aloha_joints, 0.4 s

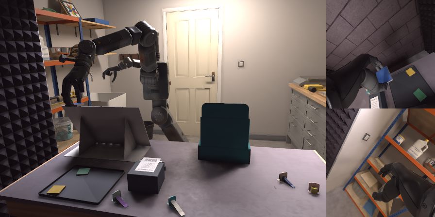R joints 69 90 -54 132 65 -47 39, 431 -295 1202, 40 11 -91, 88 24 42, 57, tips 15 10 124, 24 83 126, 7 83 125, -10 40 67, -21 39 59. L joints 9 137 -47 82 105 -47 63, 238 782 1242, 0 8 -100, -11 -99 -8, 45, tips 14 -14 124, 23 -74 126, 6 -74 125, -10 -43 56, -22 -41 51. Torso joints 391. Base. Camera -159 1601 1414, 7 -97 -24, -100 -6 -4
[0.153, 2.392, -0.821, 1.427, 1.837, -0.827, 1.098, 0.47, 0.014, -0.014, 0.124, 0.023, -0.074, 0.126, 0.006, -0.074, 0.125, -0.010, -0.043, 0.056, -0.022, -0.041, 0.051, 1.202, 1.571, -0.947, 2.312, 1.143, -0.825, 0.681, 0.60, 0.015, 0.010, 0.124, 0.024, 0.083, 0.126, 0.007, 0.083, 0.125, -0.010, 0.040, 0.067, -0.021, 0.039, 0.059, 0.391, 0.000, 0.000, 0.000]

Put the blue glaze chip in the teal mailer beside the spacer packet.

[0.151, 2.393, -0.818, 1.427, 1.837, -0.827, 1.101, 0.31, 0.015, -0.030, 0.122, 0.023, -0.066, 0.125, 0.006, -0.067, 0.123, -0.011, -0.043, 0.056, -0.021, -0.041, 0.051, 1.200, 1.569, -0.948, 2.308, 1.142, -0.824, 0.678, 0.60, 0.015, 0.010, 0.124, 0.024, 0.083, 0.126, 0.007, 0.083, 0.125, -0.010, 0.040, 0.067, -0.021, 0.039, 0.059, 0.391, -0.073, -0.055, 0.197]
